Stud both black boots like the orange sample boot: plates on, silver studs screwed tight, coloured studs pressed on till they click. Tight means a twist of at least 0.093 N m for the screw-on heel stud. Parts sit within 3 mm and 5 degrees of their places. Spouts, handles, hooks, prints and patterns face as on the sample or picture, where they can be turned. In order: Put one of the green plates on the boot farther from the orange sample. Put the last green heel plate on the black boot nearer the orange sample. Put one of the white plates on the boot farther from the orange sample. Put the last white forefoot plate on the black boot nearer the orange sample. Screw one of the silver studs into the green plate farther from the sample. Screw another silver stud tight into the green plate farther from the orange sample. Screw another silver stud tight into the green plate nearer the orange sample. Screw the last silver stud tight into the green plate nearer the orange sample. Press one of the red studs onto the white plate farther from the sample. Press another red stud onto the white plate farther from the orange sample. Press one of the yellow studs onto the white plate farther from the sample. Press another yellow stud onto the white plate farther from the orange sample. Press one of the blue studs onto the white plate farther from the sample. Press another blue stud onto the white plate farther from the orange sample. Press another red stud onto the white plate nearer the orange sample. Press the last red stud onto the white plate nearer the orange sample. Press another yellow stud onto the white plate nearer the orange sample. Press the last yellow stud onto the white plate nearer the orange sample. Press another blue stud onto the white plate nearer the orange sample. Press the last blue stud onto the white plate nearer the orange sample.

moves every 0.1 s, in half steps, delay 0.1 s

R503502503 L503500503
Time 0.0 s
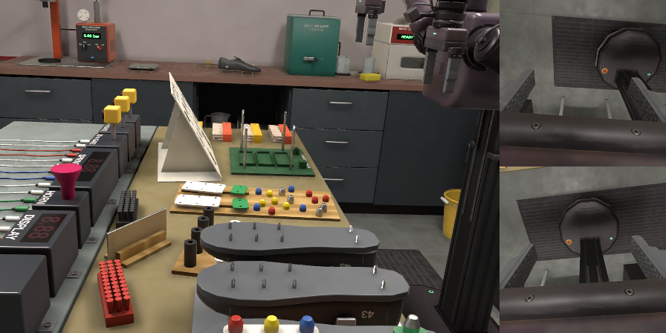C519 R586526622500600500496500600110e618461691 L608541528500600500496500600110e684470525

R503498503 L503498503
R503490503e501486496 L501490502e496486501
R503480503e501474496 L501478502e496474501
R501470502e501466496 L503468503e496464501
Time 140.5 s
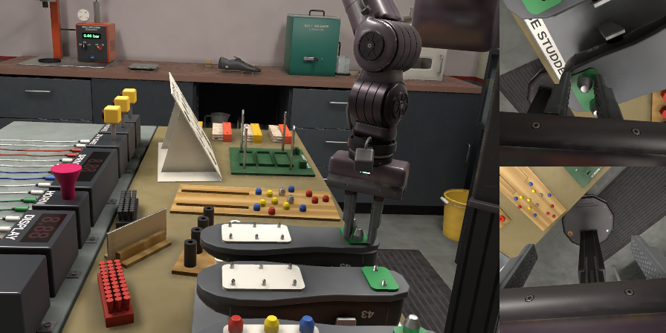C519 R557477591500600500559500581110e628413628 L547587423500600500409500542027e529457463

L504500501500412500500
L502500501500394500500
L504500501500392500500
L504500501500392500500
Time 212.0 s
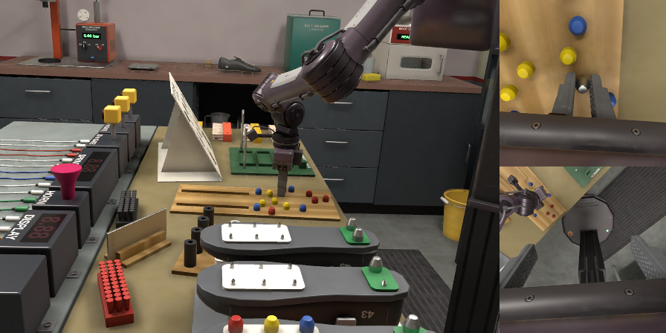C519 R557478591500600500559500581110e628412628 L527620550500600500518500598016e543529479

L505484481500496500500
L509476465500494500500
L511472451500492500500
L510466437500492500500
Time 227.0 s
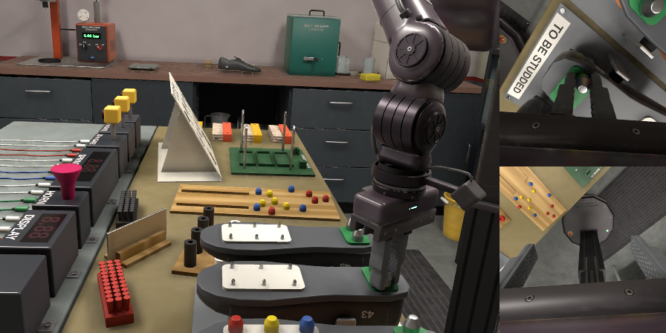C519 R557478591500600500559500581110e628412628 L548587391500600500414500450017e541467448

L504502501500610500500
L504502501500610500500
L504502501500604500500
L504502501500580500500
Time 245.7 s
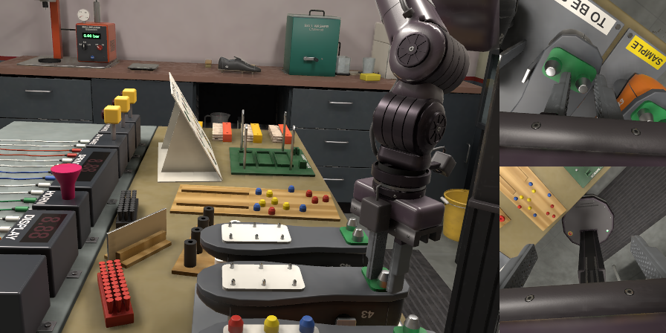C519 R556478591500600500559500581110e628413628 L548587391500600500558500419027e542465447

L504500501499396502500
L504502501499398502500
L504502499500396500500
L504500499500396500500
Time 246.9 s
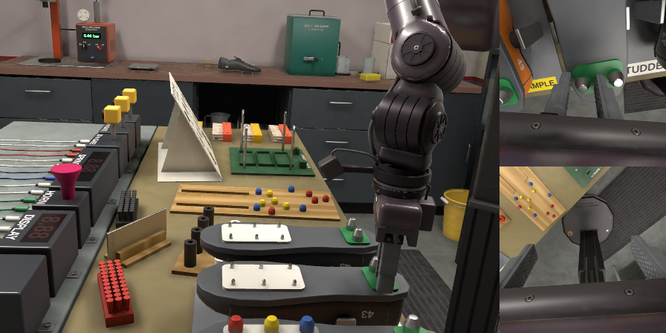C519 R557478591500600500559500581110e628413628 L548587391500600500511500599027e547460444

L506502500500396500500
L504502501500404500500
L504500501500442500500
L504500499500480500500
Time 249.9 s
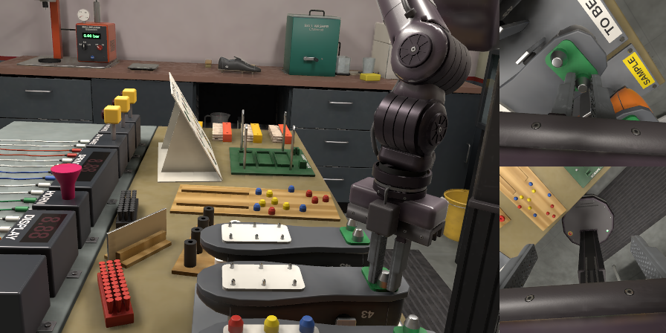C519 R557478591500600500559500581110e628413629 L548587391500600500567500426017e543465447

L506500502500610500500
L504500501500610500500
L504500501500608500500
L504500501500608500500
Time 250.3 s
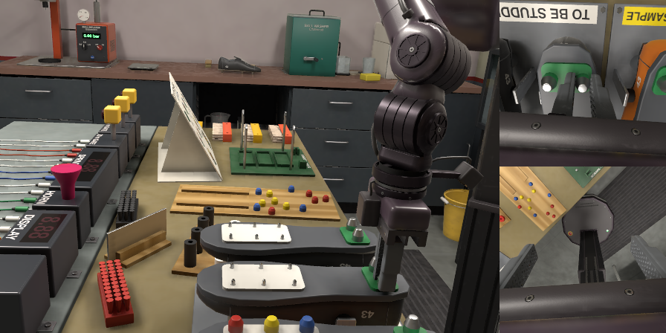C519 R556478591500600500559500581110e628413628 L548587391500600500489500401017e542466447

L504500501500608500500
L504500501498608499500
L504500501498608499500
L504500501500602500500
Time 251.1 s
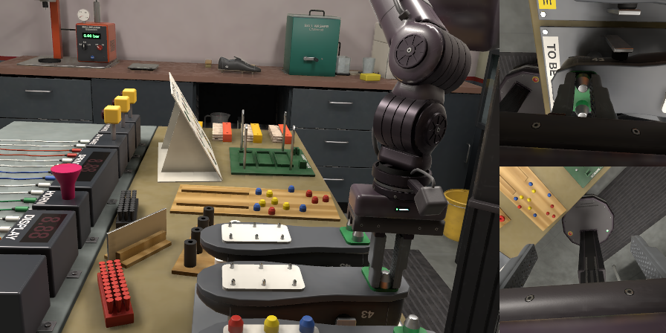C519 R557478591500600500559500581110e628412628 L548587391500600500400500508017e540468448

L504502501500562500500
L504502501500538500500
L504502501500514500500
hold
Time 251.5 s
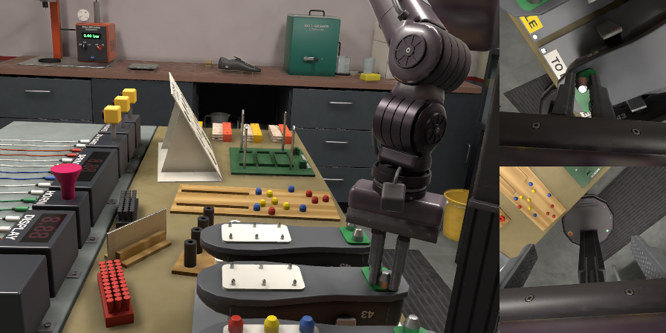C519 R557478591500600500559500581110e628412628 L548587391500600500412500547016e540469449

hold
L504502501500528500500
L504502501500550500500
L504502501500536500500
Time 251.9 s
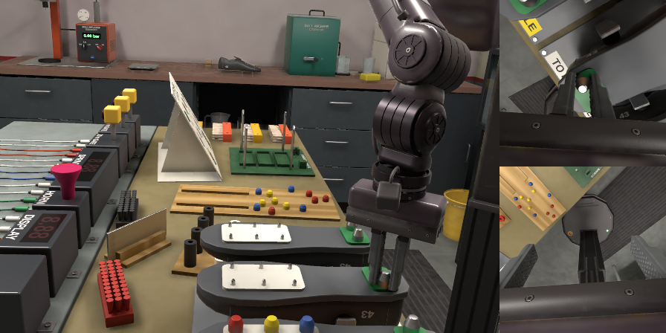C519 R557478591500600500559500581110e628412628 L548587391500600500417500555016e540469449

L503502503500514500500
hold
hold
L505502503500502500511
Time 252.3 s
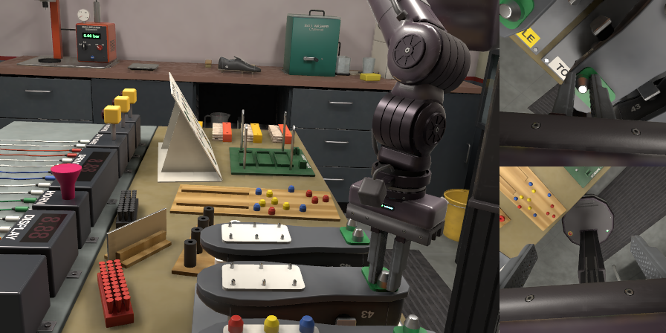C519 R557478591500600500559500581110e628412628 L548587391500600500426500567016e540469449

hold
hold
hold
L504500501
hold
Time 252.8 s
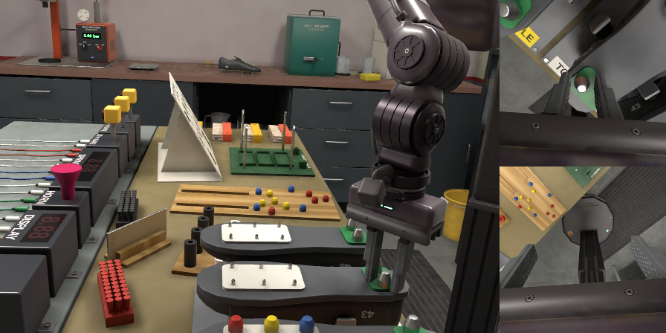C519 R556478591500600500559500581110e628413628 L548587391500600500426500568027e539469449

L504500499
hold
Le508496494
hold
Le510494492
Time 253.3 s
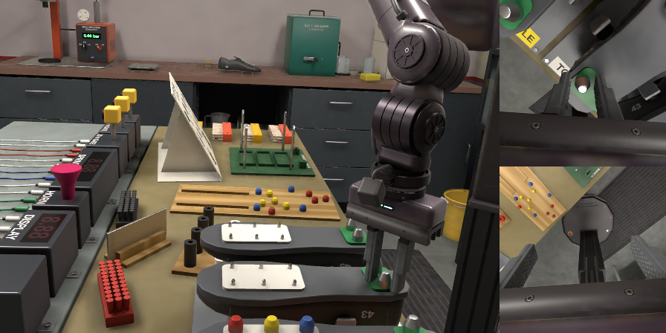C519 R556477591500600500559500581110e628412629 L548587391500600500427500568027e540468449

hold
L504492501
L504480501
L503468505499494502500
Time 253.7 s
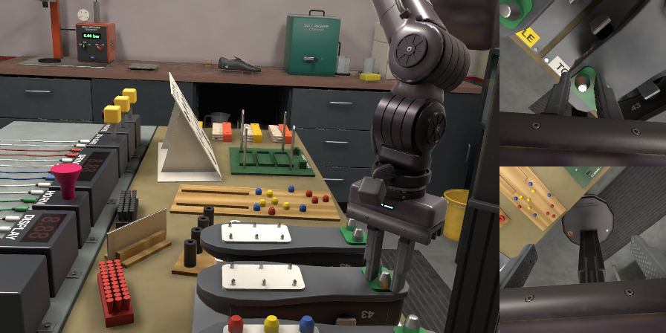C519 R557478591500600500559500581110e628412629 L548586391500600500426500568027e541467448

L503456511500484500500
L500454531502476501500
L493458556502468501500
L488474576500464500500e482440543
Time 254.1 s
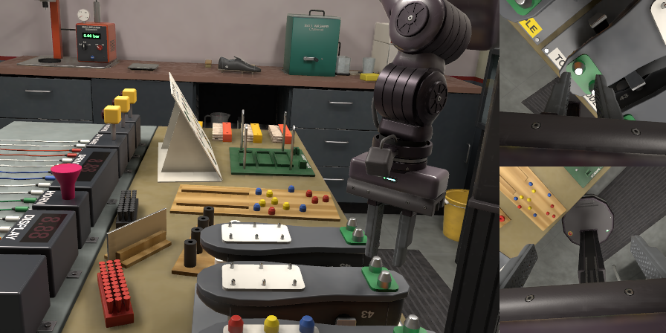C519 R556478591500600500559500581110e628412629 L547577394500600500419500559027e538460452

L485494587500464500500
L484508591502464501500
L485514589500466500500
L485520589500466500500
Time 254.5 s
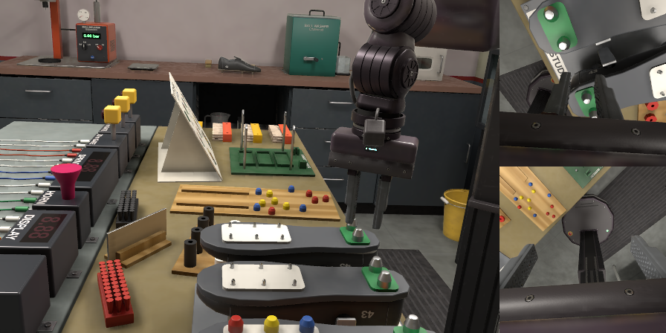C519 R556478591500600500559500581110e628413628 L543574413500600500406500534027e534448462

L485522589502464501500
L485522589502464501500e506478508
L487522588500466500500e508484502
L485524587500466500500
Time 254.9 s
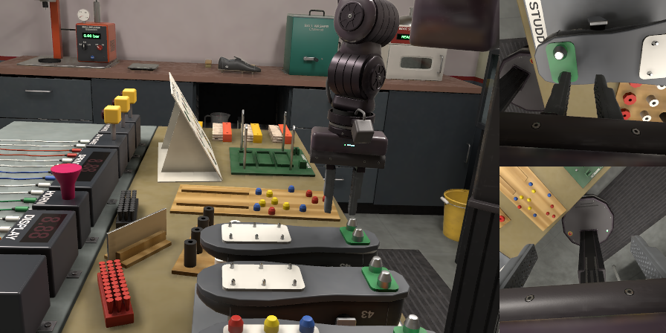C519 R556478591500600500559500581110e628412628 L539579433500600500400500507027e534441466

L485526589500464500500
L485526589500464500500
L485526587502464501500
L485528587502464501500
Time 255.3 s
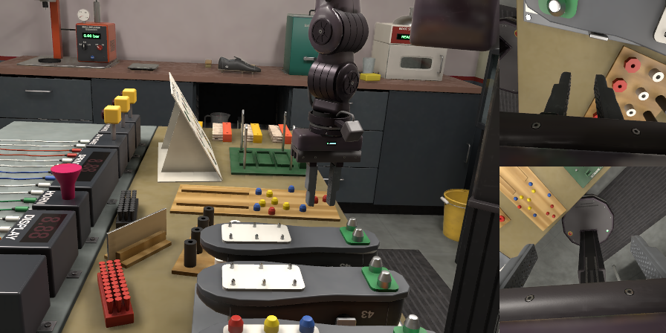C519 R557478591500600500559500581110e628412628 L534584452500600499402500480027e535440466

L485528587500464500500
L488528586500464500500
L485528587500464500500
L485530587500464500500
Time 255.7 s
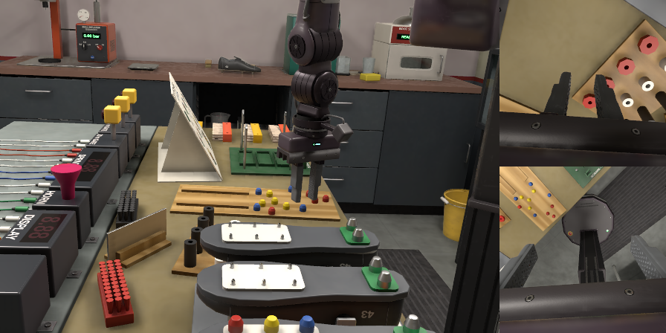C519 R556478591500600500559500581110e628412628 L530591472500600500412500453027e535445461

L486532585500466500500
L488528577500468500500
L491524564500472500500
L492522556499474502500
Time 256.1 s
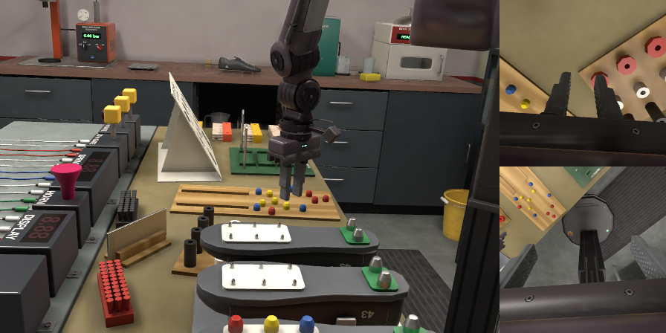C519 R556478591500600500559500581110e628412628 L526597491500600500427500431027e537463452

L489524557499472502500e564668461
L489528565500470500500
L491530574500470500500
L492532570500468500500
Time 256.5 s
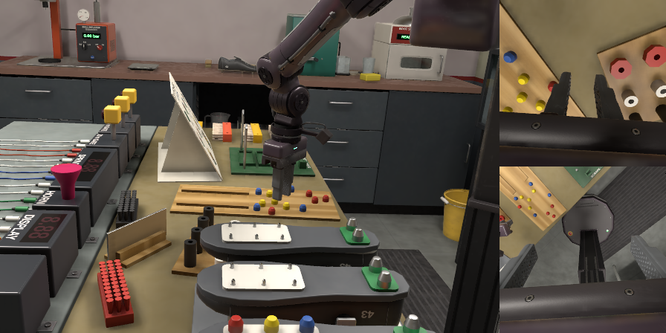C519 R557477591500600500559500581110e628412628 L522603504500600500444500417027e548494445

L492532562500466500500
L496530547500466500500
L501524529499470502500
L503518513499478502500
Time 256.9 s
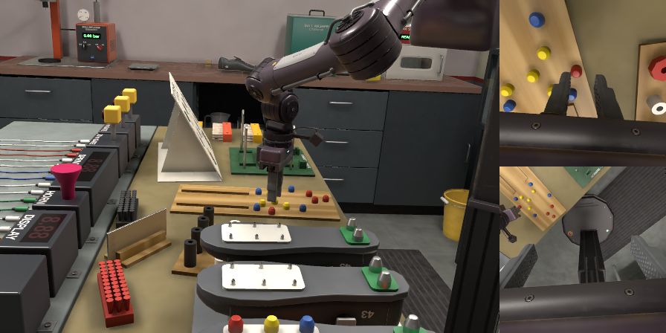C519 R556478591500600500559500581110e628412628 L519610518501600500468500405027e551515454

L503510505500486500500
hold
hold
hold
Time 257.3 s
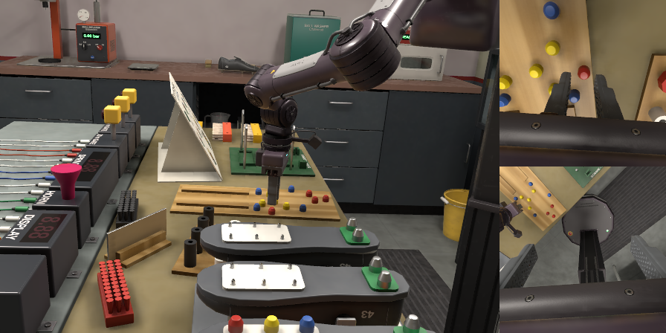C519 R557477591500600500559500581110e628412628 L519612520500600500479500402027e552518456

hold
hold
hold
L503500497
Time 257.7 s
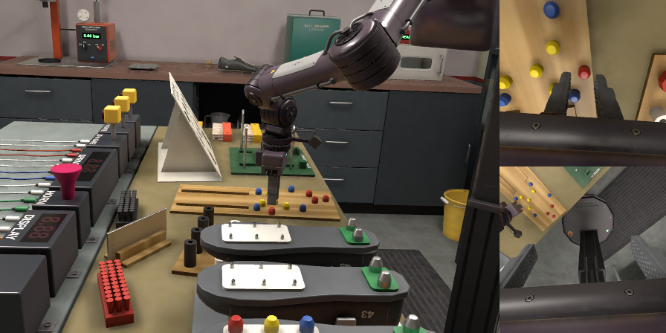C519 R556478591500600500559500581110e628412628 L519612520500600500479500402027e552518456

hold
hold
hold
L502510501
L502518499499500502500
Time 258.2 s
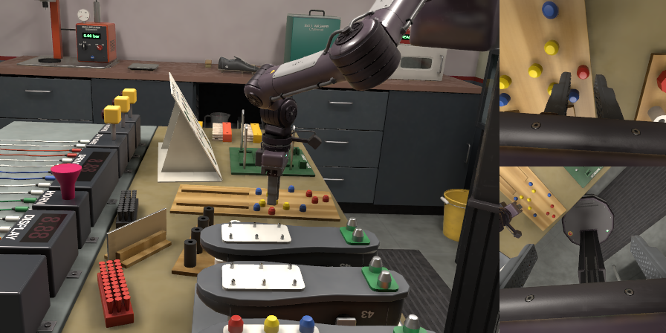C519 R557478591500600500559500581110e628412628 L519612520500600500479500402027e552518456

L504526499
L504532499
L502524501
L502514499
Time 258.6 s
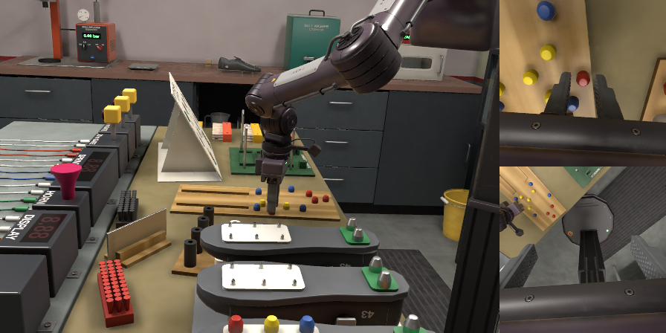C519 R557478591500600500559500581110e628412628 L519618520500600500479500402027e553520457

hold
L504502501
hold
L502500499500500500473
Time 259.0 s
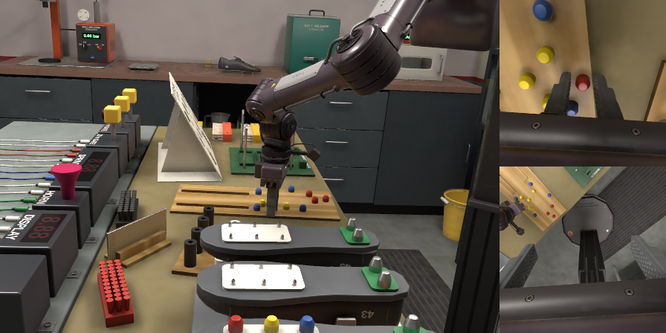C519 R556478591500600500559500581110e628412628 L519620520500600500479500402027e553521458

L502500499
hold
hold
hold
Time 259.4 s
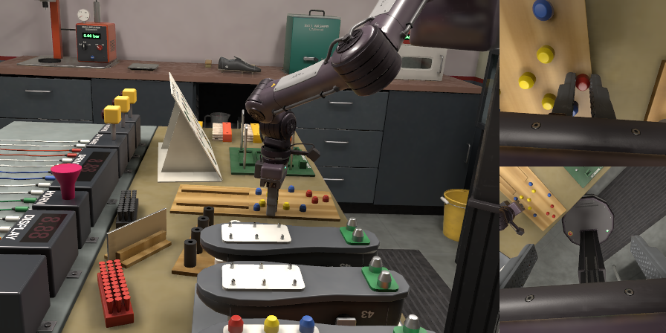C519 R557478591500600500559500581110e628412628 L519620520500600500479500402016e553521458

hold
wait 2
L503490497500492500500
L502480492500482500500
L499472481500474500500
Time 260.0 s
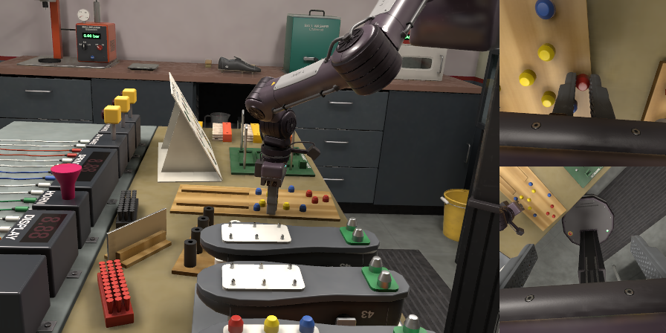C519 R556478591500600500559500581110e628412628 L519618519500600500483500401015e553520457

L497468470499468502500
L493462457499466502500
L490460444500466500500e501464471
L489460433500466500500
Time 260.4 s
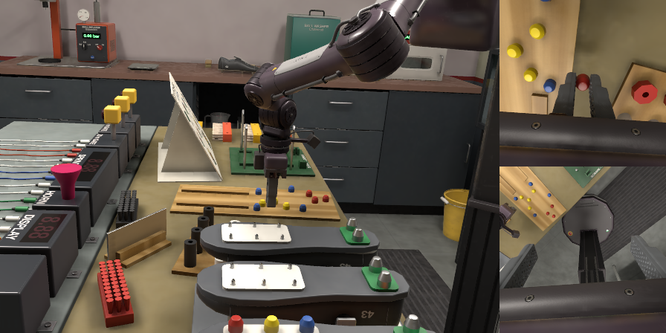C519 R557478591500600500559500581110e628412628 L517610512499600500508500400015e554514452

L488462427500466500500
L489462425500466500500
L489464425498466499500e504448476
L491466425498466499500e520470478
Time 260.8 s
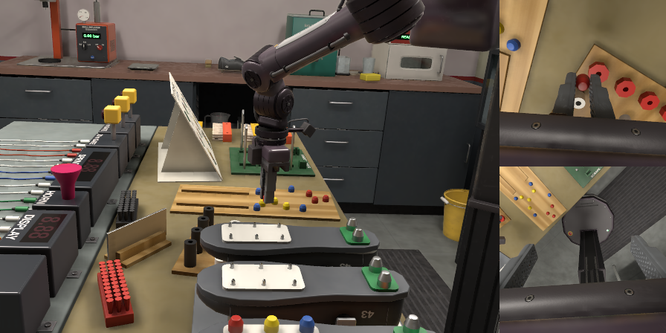C519 R556477591500600500559500581110e628412628 L514602496500600500533501406015e554499443

L491470425500466500500
L486470426500466500500
L484470428500466500500
L486474426500466500500
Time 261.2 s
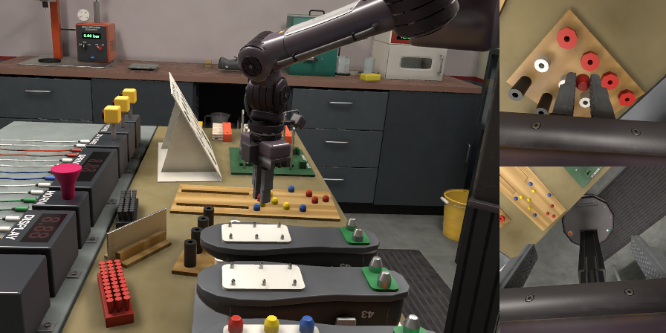C519 R557477591500600500559500581110e628412628 L510595479500600500557500418015e565496437

L486476426499466502500
L486476426499468502500
L488478427500468500500
L488480427500466500500
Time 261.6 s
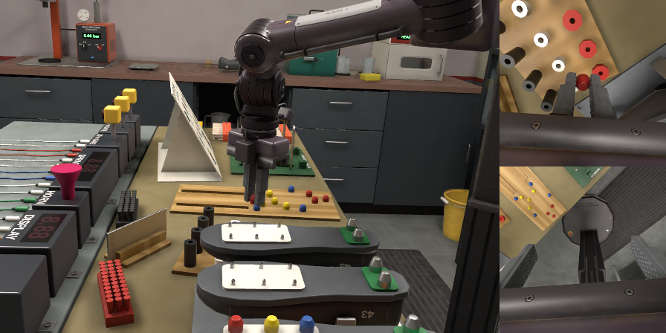C519 R556478591500600500559500581110e628412628 L506589462499600500577501436015e574498435

L487480424500466500500
L487480424500466500500
L486482426500466500500
L486486426498466499500
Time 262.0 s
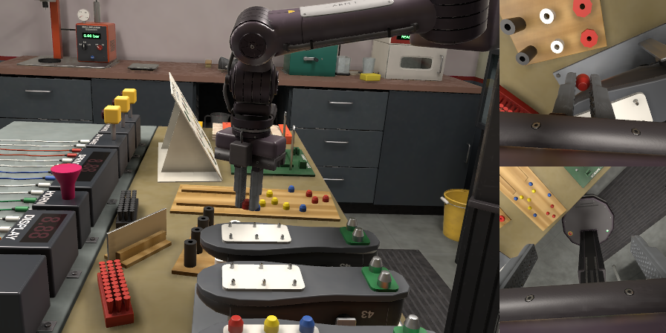C519 R557478591500600500559500581110e628412628 L502585444500600501591501458015e576498435

L488488427498468499500
L489490433500468500500
L492494442500466500500
L495500455500466500500
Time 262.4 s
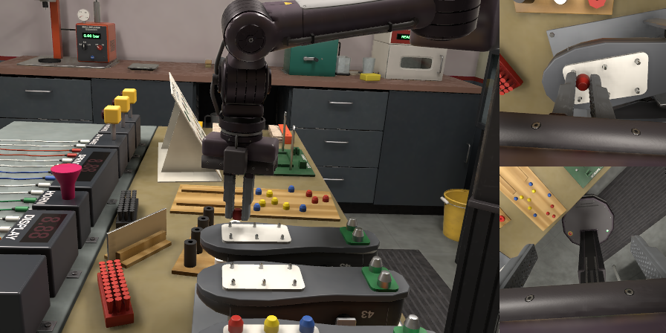C519 R556478591500600500559500581110e628412628 L498582428500600500599500483015e573497435

L498504468500468500500
L503508482500476500500
L506508493500484500500
L508506502500492500500
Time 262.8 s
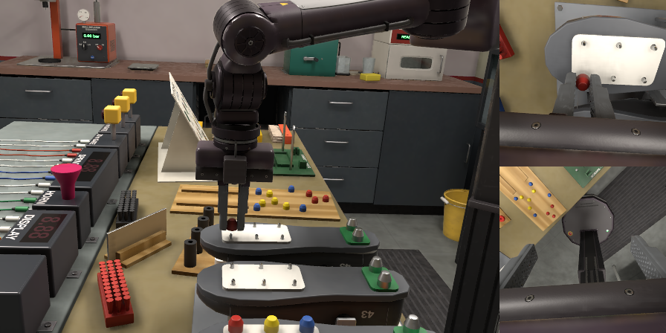C519 R556478591500600500559500581110e628412628 L497583420500600500600500505015e570496436

hold
hold
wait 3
L508502508
hold
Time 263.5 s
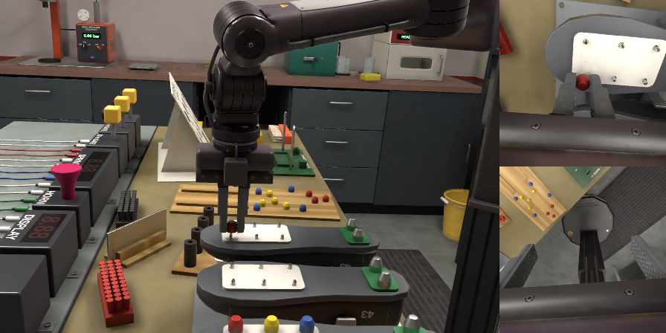C519 R556478591500600500559500581110e628412628 L497584420500600500600500507015e570496436

hold
hold
L507506506
L507510506
L507508506
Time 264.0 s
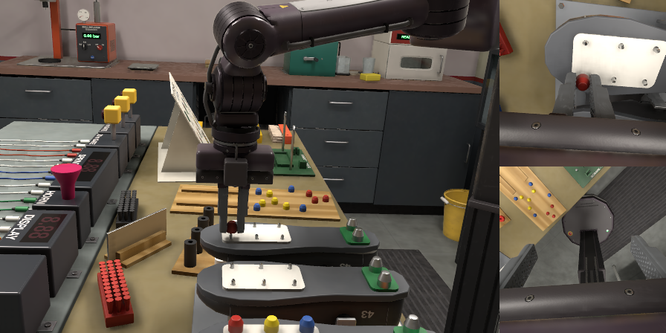C519 R557478591500600500559500581110e628412628 L497584420500600500600500507015e570496436

L509510506
L509516506
L509518506
L509512506
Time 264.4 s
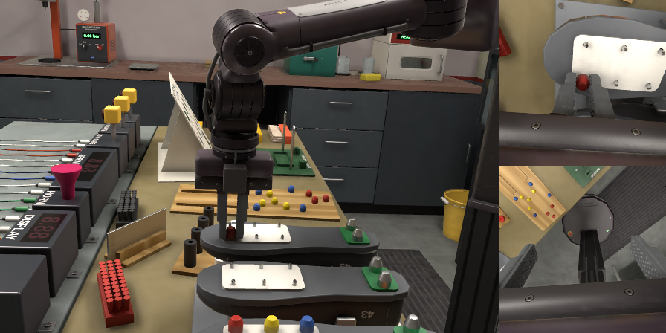C519 R557478591500600500559500581110e628412628 L496587420500600500600500507015e569497436

hold
hold
L509504506
L509500506502498501500
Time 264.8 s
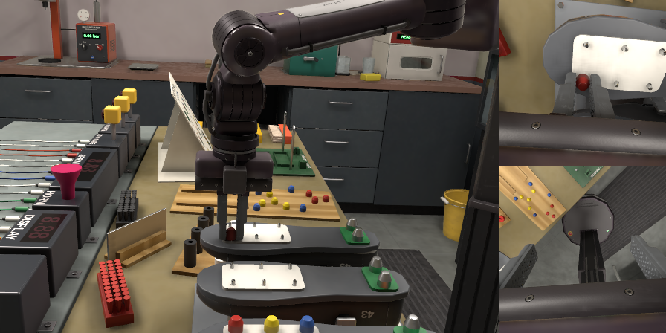C519 R557478591500600500559500581110e628412628 L496587420500600500600500507015e568497436

L509498506
hold
hold
L508498508502500501512
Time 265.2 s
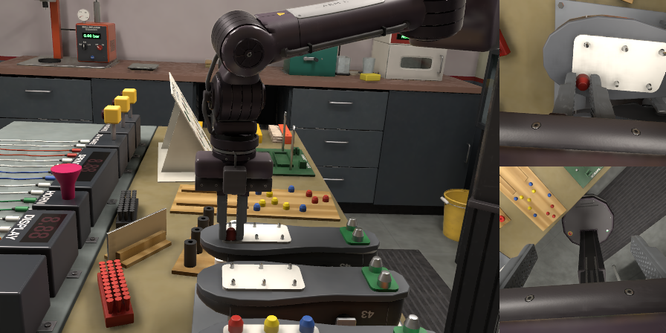C519 R556478591500600500559500581110e628413628 L496587420500600500600500508015e569497436

hold
hold
hold
hold
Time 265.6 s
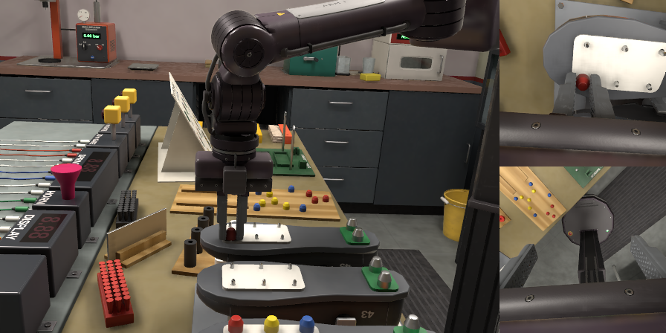C519 R556477591500600500559500581110e628412628 L496587420500600500600500508015e569497436

hold
L511494507
L509482506
L510468509500498500500
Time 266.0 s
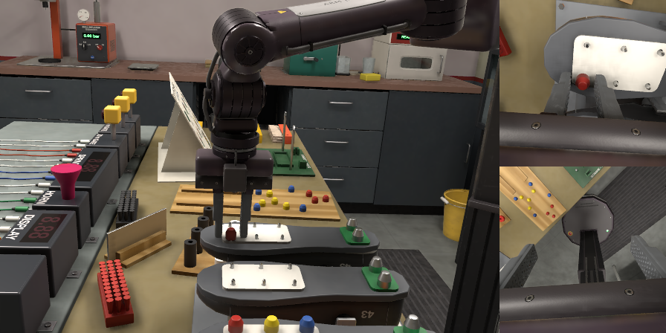C519 R557478591500600500559500581110e628412628 L496586420500600500600500508027e569497436

L510456515500492500500
L514450533500484500500e486478498
L519454555500480500500e489462493
L524468575502478501500e485466494
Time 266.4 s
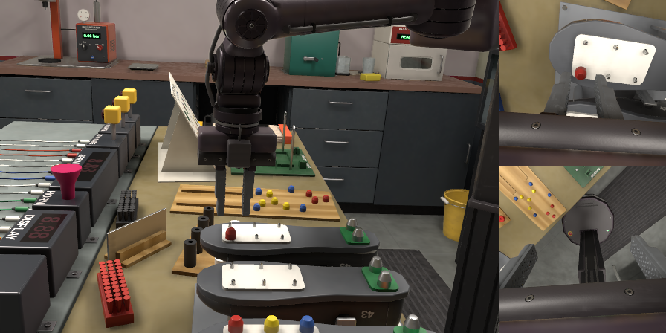C519 R556478591500600500559500581110e628413628 L497576423499600500599501514027e573495435

L525488585502476499500e482478499
L526506590502476499500e479492503
L526518592500476500500e476502506
L526524590500476500500e473506507
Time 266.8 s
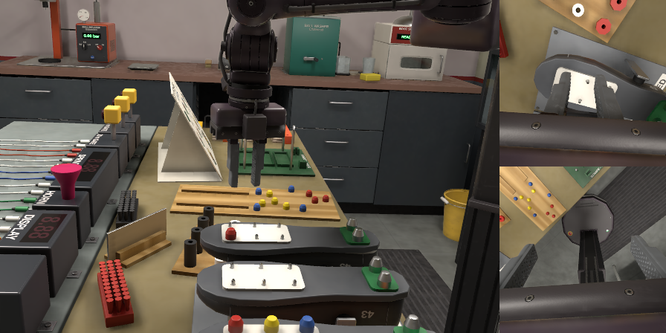C519 R557478591500600500559500581110e628413628 L501572441500600500595500532027e577491433

L528526590502476501500e467504508
L530530589502476501500
L532532589502478501500
L535534588502478501500
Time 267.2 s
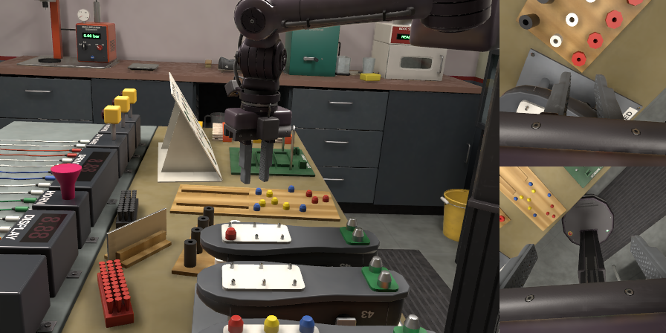C519 R556478591500600500559500581110e628413628 L506578461499600499587501549027e576494434

L537534588501476498500
L539534587501476498500
L544536586502476501500e438488517
L547536587502476501500e430486521
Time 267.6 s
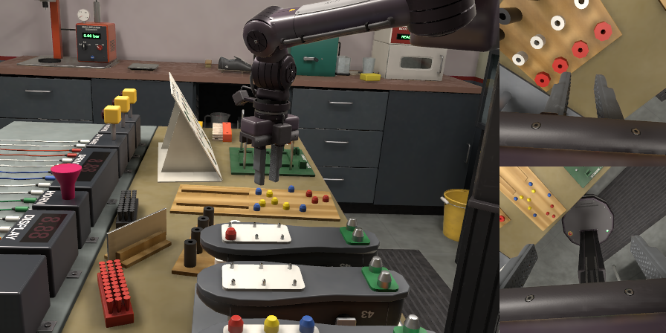C519 R557477591500600500559500581110e628412628 L513586481500600499577500564027e570495435

L550534586502476501500e420486531
L548530577502478501500e421486535
L545526564500482500500e444512533
L540526560500482500500e477556531
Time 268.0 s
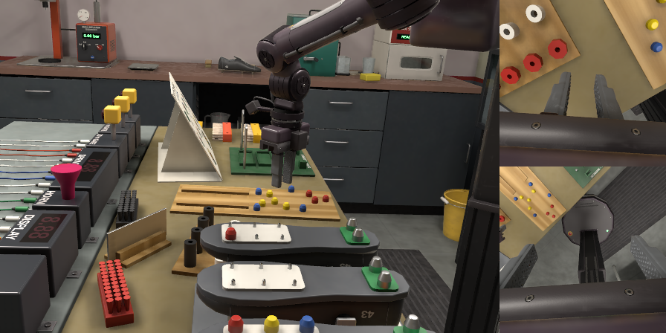C519 R557478591500600500559500581110e628412628 L523594500500600500565500576027e556493440

L546528568502480501500
L556534579502480499500
L560536586501478498500e497594559
L559534590500478500500e485578564
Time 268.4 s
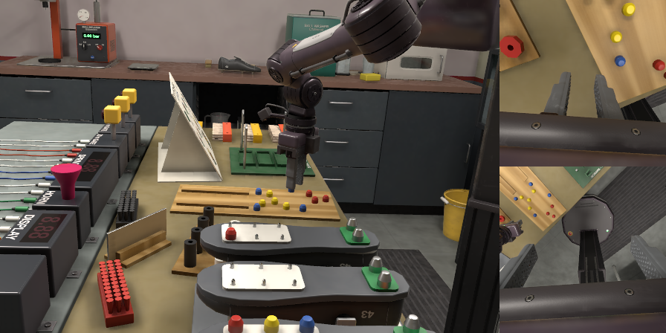C519 R556478591500600500559500581110e628412628 L532600515500600500552500585027e556509447

L553532582500478500500e486564562
L548530570500476500500e495556557
L539528556500476500500
L530526543500478500500
